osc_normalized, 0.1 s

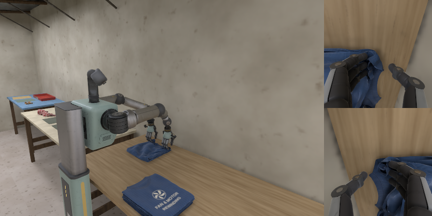R 694 -67 42, 13 0 -99, -99 -2 -13, 50, tips 0 -34 145, 23 34 146, 0 33 147, -23 33 146. L 696 144 43, 14 -1 -99, 99 -1 14, 50, tips 0 34 145, 23 -33 146, 0 -33 146, -23 -33 146. Base. Camera -540 -1180 804, 69 68 -24, 70 -71 1

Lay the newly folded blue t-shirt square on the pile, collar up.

[0.036, 0.004, 0.005, -0.010, -0.034, 0.000, 0.20, 0.000, 0.000, 0.000, 0.000, 0.000, 0.000, 0.000, 0.000, 0.000, 0.000, 0.000, 0.000, 0.037, -0.002, 0.006, -0.002, -0.034, 0.001, 0.20, 0.000, 0.000, 0.000, 0.000, 0.000, 0.000, 0.000, 0.000, 0.000, 0.000, 0.000, 0.000, 0.000, 0.000, 0.000]
